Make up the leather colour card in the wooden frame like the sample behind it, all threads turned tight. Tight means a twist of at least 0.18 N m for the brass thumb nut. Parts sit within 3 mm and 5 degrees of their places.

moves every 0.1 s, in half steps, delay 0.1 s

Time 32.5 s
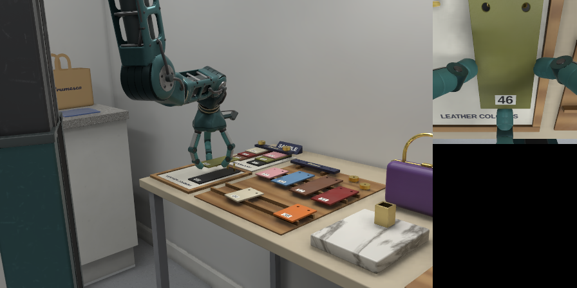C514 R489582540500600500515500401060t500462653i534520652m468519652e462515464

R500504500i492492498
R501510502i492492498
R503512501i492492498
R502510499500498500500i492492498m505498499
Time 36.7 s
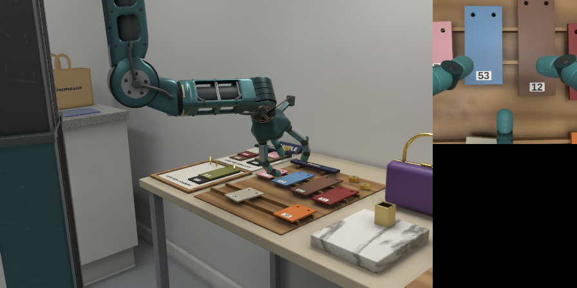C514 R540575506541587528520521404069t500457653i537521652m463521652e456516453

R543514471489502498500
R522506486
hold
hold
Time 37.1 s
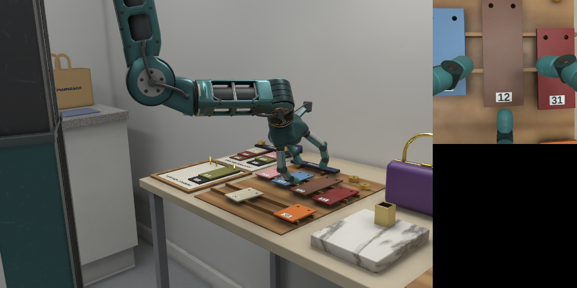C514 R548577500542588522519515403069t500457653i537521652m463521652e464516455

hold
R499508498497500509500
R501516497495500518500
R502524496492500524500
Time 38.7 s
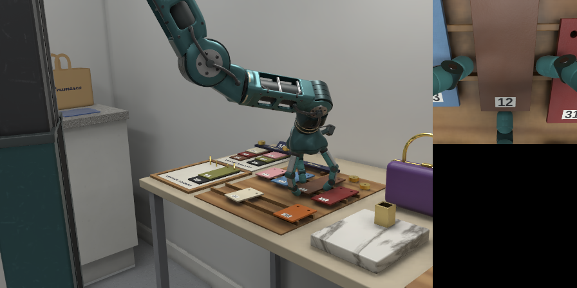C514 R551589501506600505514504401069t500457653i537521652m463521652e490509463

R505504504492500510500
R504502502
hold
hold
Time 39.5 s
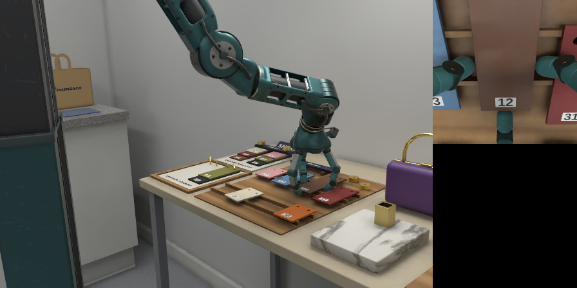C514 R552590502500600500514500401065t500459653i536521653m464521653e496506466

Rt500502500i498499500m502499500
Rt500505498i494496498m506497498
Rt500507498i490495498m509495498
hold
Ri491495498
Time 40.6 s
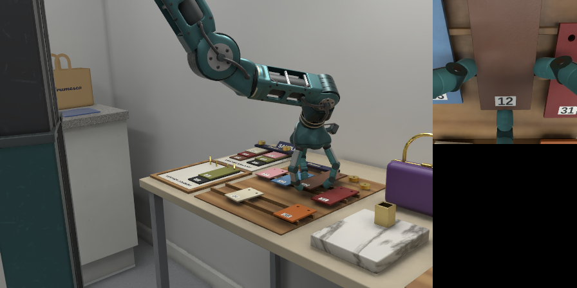C514 R551586502501600500514500401061t500461652i534520652m467519652e494507465

R418474547498498501500
R406486553
R403492557
R403494557
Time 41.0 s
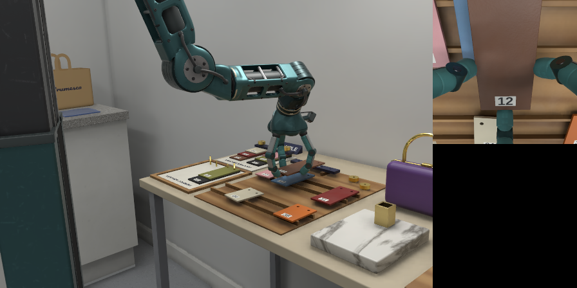C514 R536580511500600500515499401061t500461652i534520652m467519652e480512465

R403496557
R402498555
R403500557
R402504558
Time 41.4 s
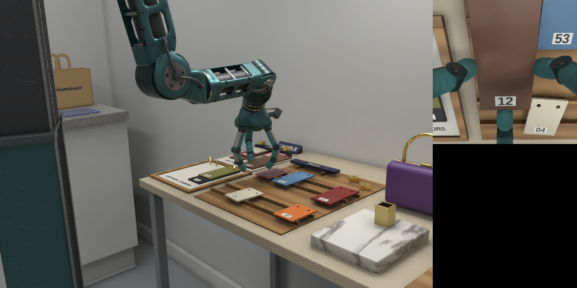C514 R516579523500600499515499401061t500461652i534520652m467519652e468515463

R402506558
R403506557
R402508555
R404510554
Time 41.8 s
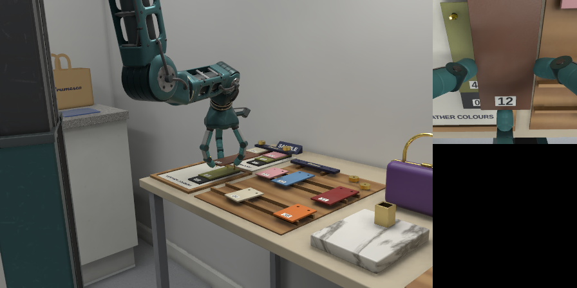C514 R495580535500600499515499401061t500461652i534520652m467519652e463516463

R407508555
R413508550
R431506541
R454504528
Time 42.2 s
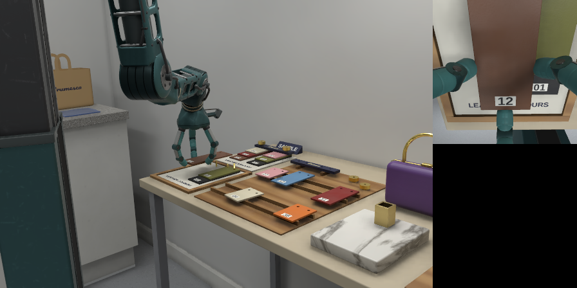C514 R476582547500600499515499401061t500461652i534520652m467519652e460515467

R477502513
R493500504
hold
hold
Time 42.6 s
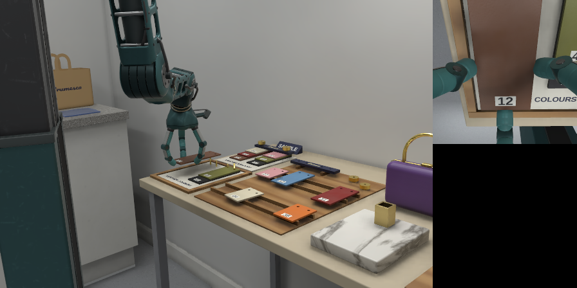C514 R469582551500600500515500401061t500461652i534520652m467519652e460515469

R503506501502500499500
R503512501
R502512499i492494497m507496498
R501508502i492494497
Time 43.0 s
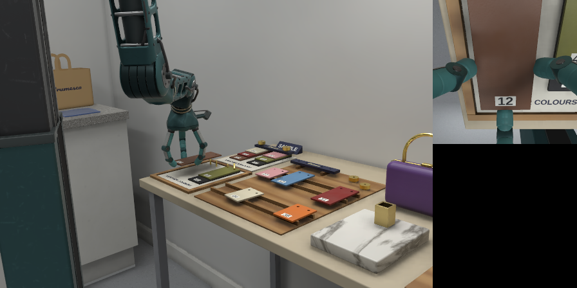C514 R470584551501600500515500401061t500461652i534520652m467519652e460515469

R500510500i492494498
R500510500i493494498
R500506500i493494498
Ri492494498
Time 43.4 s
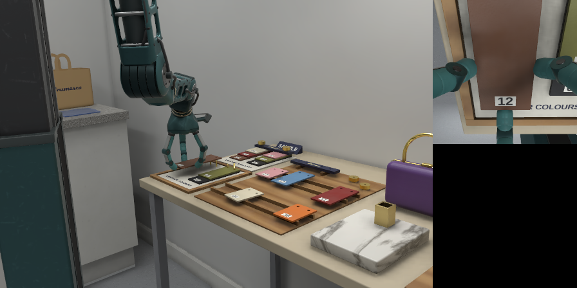C514 R470586551500600500515500401061t500461652i534520652m467519652e460515469

Ri492494498
Ri493494498
Ri493494498
R500508500i493494498
R502516499498502504500i493494498
R503520501496500508500i493494498
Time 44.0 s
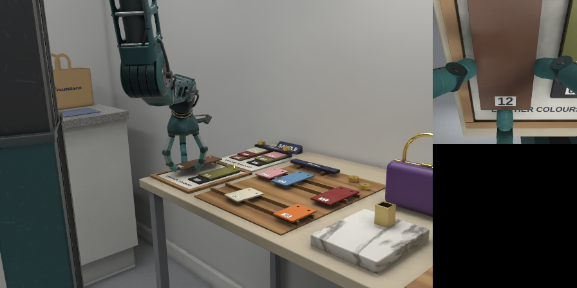C514 R470587551500600500515500401061t500461652i534520652m467519652e460515470

R501516502494500509500t500505499i494495499m505497499
R501510502t500502500i498498500m502499500
Rt500499500i501500500m499500500
Rt500499500i501501500m499501500
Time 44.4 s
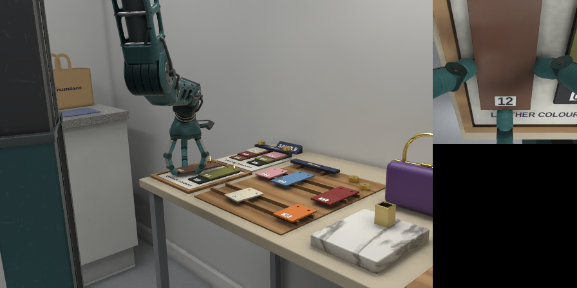C514 R470590551496600497515498401062t500461653i534520652m466519653e461514473

Rt500498500i502501500m499501500
Rt500498500i502501500m498501500
Ri502501500
Ri503502500
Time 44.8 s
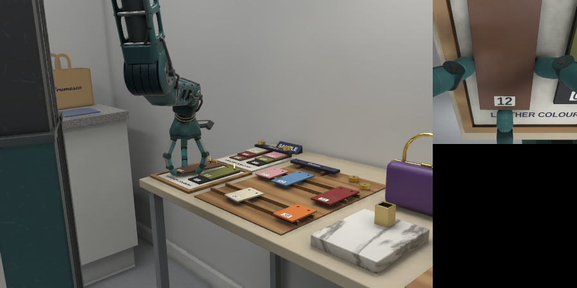C514 R470590551496600497515498401065t500459653i535520652m465520653e461514473

Rt500498500
hold
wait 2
R500474500i502501501
R505448497502500499500
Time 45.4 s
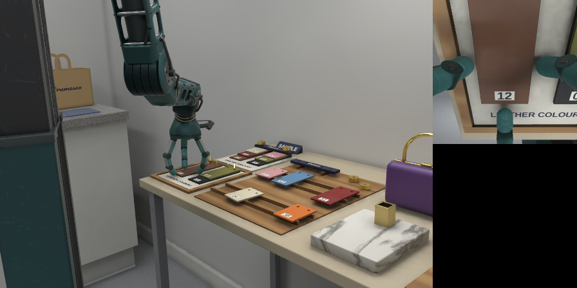C514 R470590551496600497515498401068t500457653i537521652m464521652e461514473

R529438476510500493500i500500501m499501500
R553444450518500483500i499499500
R572454431525500476500
R580462425528500474500
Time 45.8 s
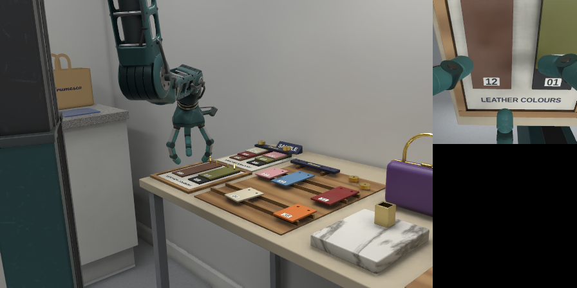C514 R476579546501600504515504401070t500457653i538522653m463521652e460516463

R582468424528500474500
R584472427526500473500
R585476426521500474500
R585480426518502476500
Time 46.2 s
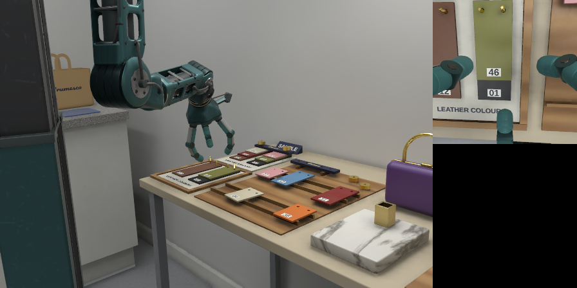C514 R493571531519595524517521404070t500457653i538522653m463521652e451515444

R585488426513502479500
R587494425507502481500
R587502425502502484500
R588508427497502485500
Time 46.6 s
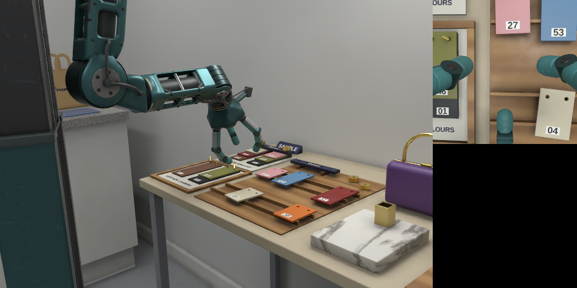C514 R511568516533589533520528406070t500457653i538522653m463521652e442514443

R589512429492502488500
R588516427489504491500
R588520427486504493500
R585524429482504495500
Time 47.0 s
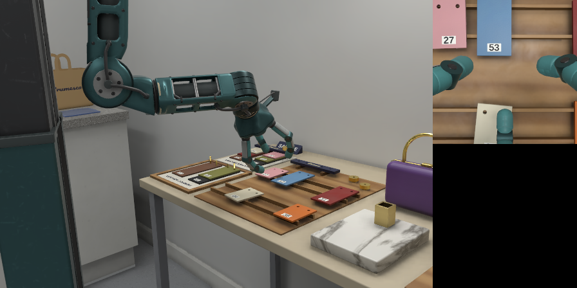C514 R530570500541586530520523405070t500457653i538522653m463521652e446516451

R583524433481504496500
R578524436481506496500
R560518450483504497500
R542512465489502498500
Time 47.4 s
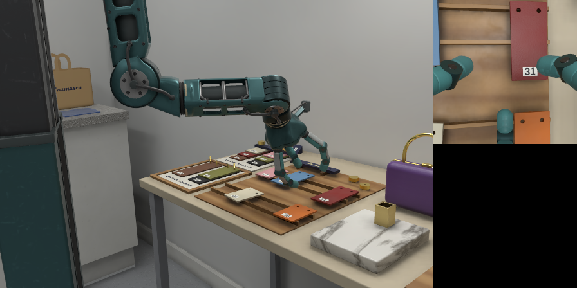C514 R547575486544588518518511402070t500457653i538522653m463521652e460516454

R519506482494502499500
R506502494
R500500500
hold
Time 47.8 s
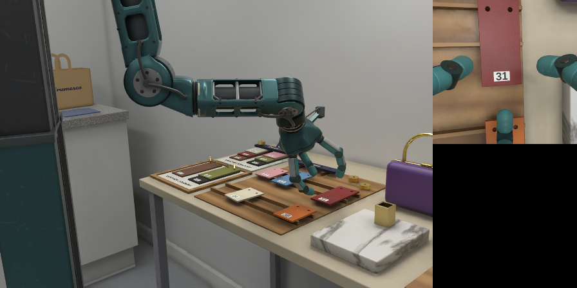C514 R553577481545588513517505402070t500457653i538522653m463521652e465516454

hold
R504504502498500508500
R507508503495500518500
R509512503492500524500
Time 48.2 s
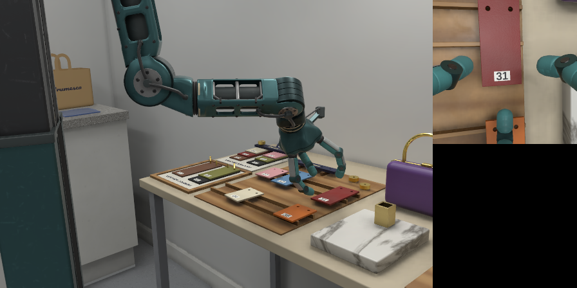C514 R553577481543589512517505402070t500457653i538522653m463521652e466516454

R511516502492500527500
R512516504491500530500
R512514504492500532500
R512514504492500532500
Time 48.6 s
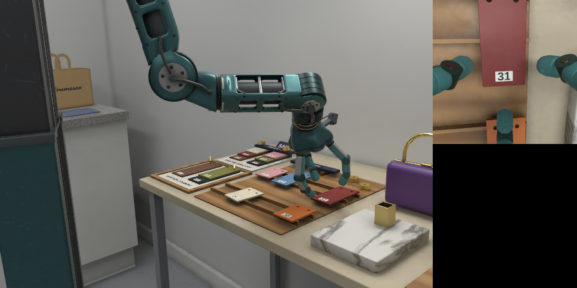C514 R554581481526596507516503401070t500457653i538522653m463521652e478514455

R511516502493502529500
R511520502494500523500
R507524503495500518500
R503526501497500509500
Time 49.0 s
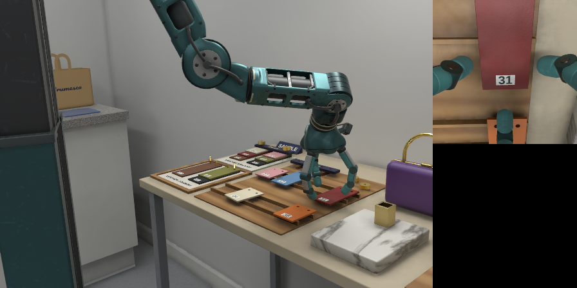C514 R556584482505600502515501401070t500457653i538522653m463521652e493508457

R500526500498500504500
R500518500
hold
R500500500500500500500
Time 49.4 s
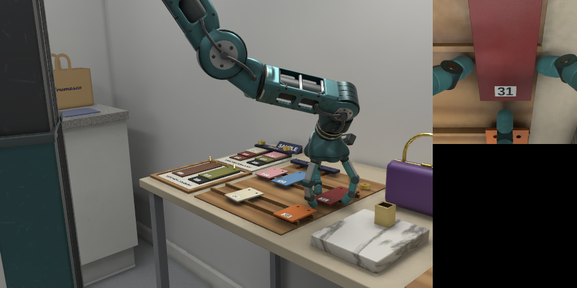C514 R556589482500600500515500401070t500457653i538522653m463521652e499505458

hold
Rt500503500i497499500m502499500
Rt500505500i493496500m504498500
Rt500505500i496497500m504498500
Rt500505500i495497500m504497500
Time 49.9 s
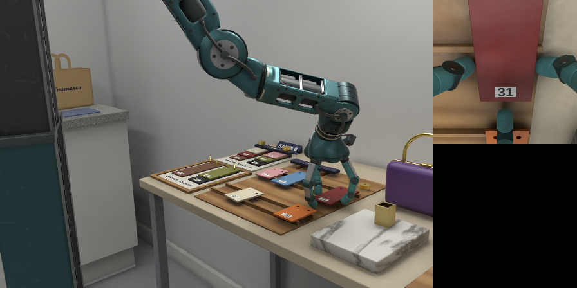C514 R556589482500600500515500401065t500459653i535520653m464521652e499505458

Rt500500499i500500499m504497500
Rm504497500
Rt500505499i494497499m503498499
Rt500509499i490494498m506496498
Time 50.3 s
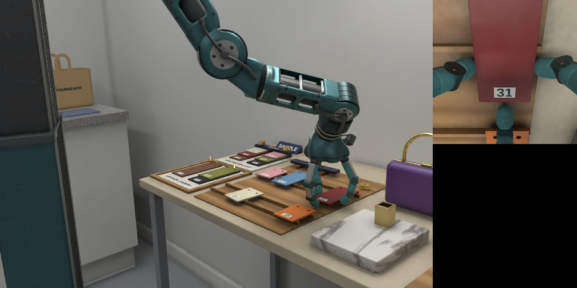C514 R556589482500600500515500401061t500460652i535520652m469518652e499505458

Rt500509499
hold
Ri490494498m502499499
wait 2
R500480500
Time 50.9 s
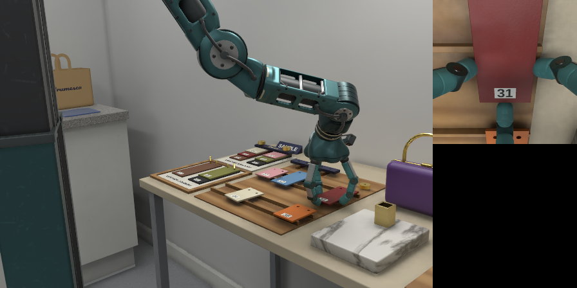C514 R556589482500600500515500401054t500462653i534519653m475515651e499505458

R497460502
R474456522
R449464546
R427476563
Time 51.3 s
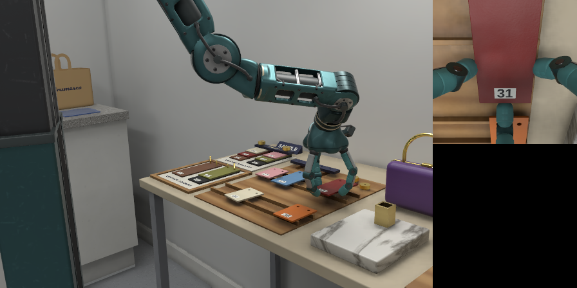C514 R555583483500600500515500401054t500462653i534519653m475515650e494508458

R416486573
R412494578
R414496576
R415496574
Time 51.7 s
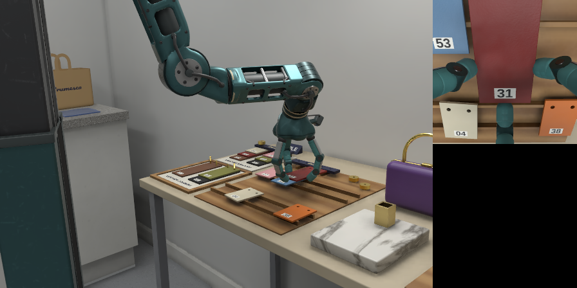C514 R538580498500600499515499401054t500462653i534519653m475515650e479513461

R415496574
R414498576
R414500576
R414502576
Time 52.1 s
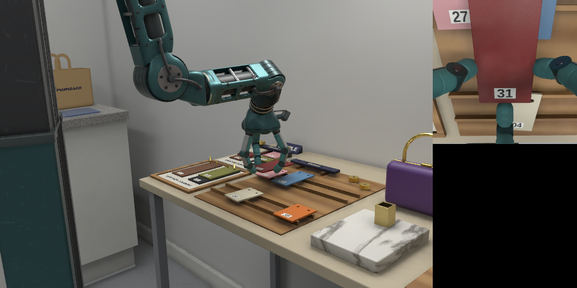C514 R520579514500600499515499401054t500462653i534519653m475515650e468515461

R414504576
R413506575
R415508574
R414508576
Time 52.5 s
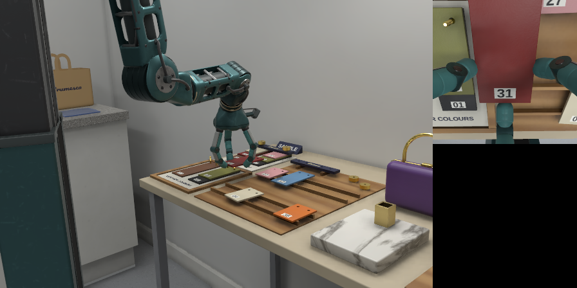C514 R502580530500600499515499401054t500462653i534519653m475515650e463516462

R414508576
R416508573
R423506568
R439506553
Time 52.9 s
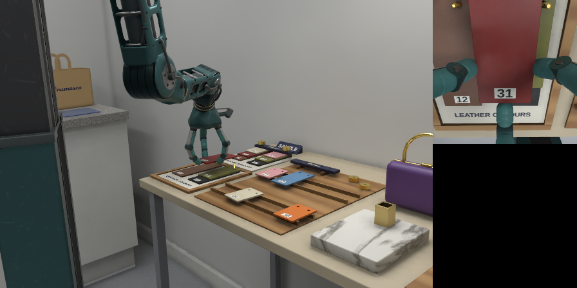C514 R484581546501600499515499401054t500462653i534519653m475515650e462515468

R459504537
R479502519
hold
hold
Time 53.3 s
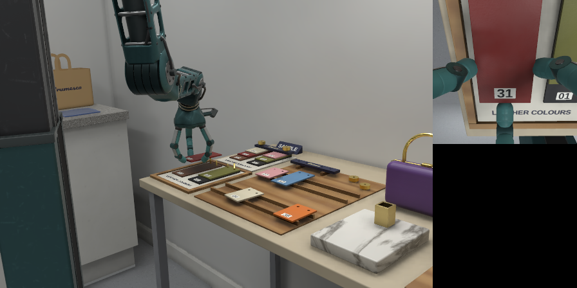C514 R474583554500600500515499401054t500462653i534519653m475515650e462514474

hold
hold
R503506501502500499500
R503510501
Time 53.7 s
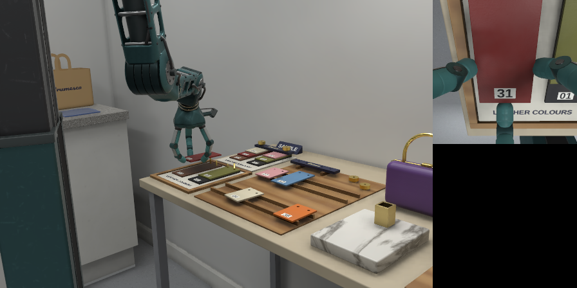C514 R474582554500600500515500401054t500462653i534519653m475515650e462514474

R503512501502500499500
R503510501
R500510500
R500508500t500508498i491493497m501500500
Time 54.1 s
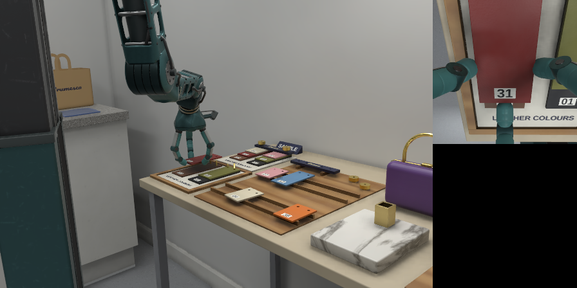C514 R475585554501600501515501401054t500462653i534519653m475515650e462514474

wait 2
Ri491493497
Ri491493498
Ri491493498
R500492500i491493498
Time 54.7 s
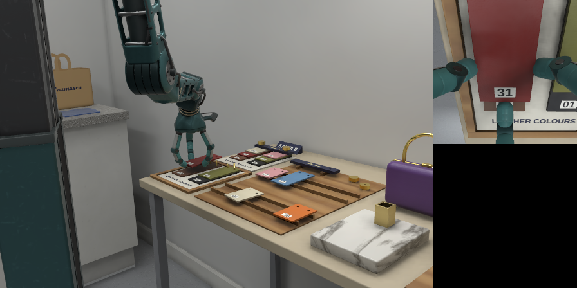C514 R475586555501600501515501401054t500462653i534519652m475515651e462514474

R500484500i491493497m501500500
Ri491493497m501500500
Ri491493497m501500500
Ri491493498m501500500
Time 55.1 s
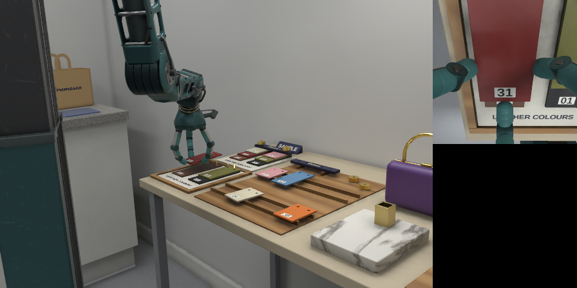C514 R475584555501600501515501401054t500462653i534519652m475515651e462514473

R500498500i491493498m501500500
Ri491493498m501500500
Ri491493497
R500500500495500503500i491493497
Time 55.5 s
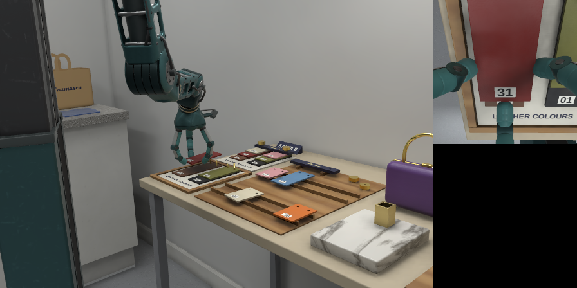C514 R475584555501600501515501401054t500462653i534519653m475515651e462514473

R501500502491500508500i491493497
R502502503i491493497
R500508500498498504500i491493498
R500510500i491493498
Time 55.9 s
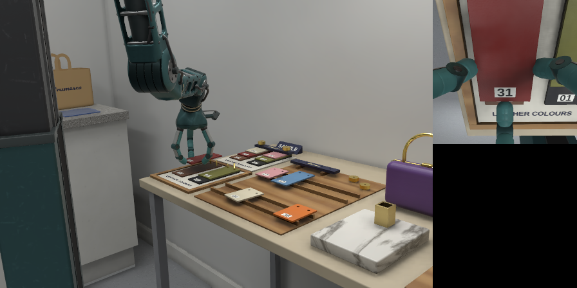C514 R475584555497600497515497401054t500462653i534519652m475515651e463513476

R500508500i491493498
Ri491493497
Ri491493497m501499499
Ri491493497
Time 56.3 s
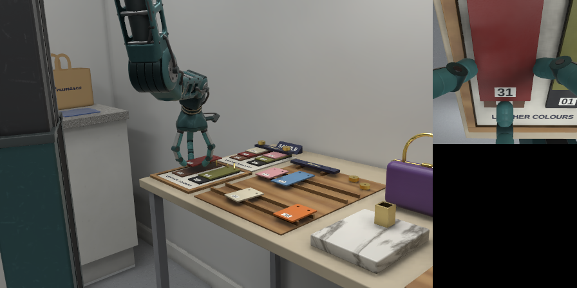C514 R475585555497600497516498401054t500462653i534519653m475515651e463513477

Ri491493497
R500502500i491493498
R500508500i491493498
R500512500499502503500i491493498
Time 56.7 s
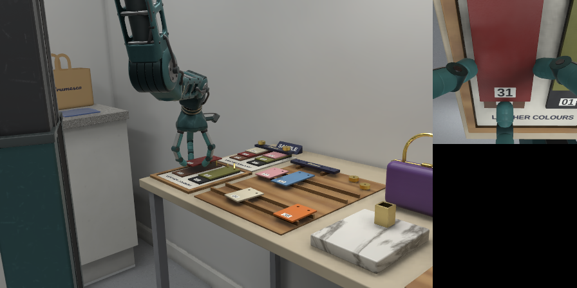C514 R475586555497600497516497401054t500462653i534519652m475514650e463513477

R502518499498502504500i491493497
R502520499496500505500t500506499i493495498
R500514500t500502500i498498500
Rt500499500i501500500m499500500
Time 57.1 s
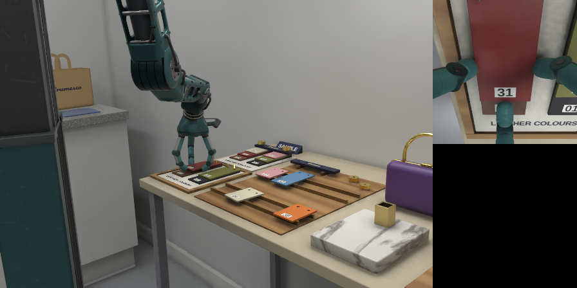C514 R475590554494600495516496401054t500462653i534520653m475514650e464512479

R500500500t500499500i501501500m498501500
Rt500498500i502501500
Ri502501500m497501500
Rt500498500
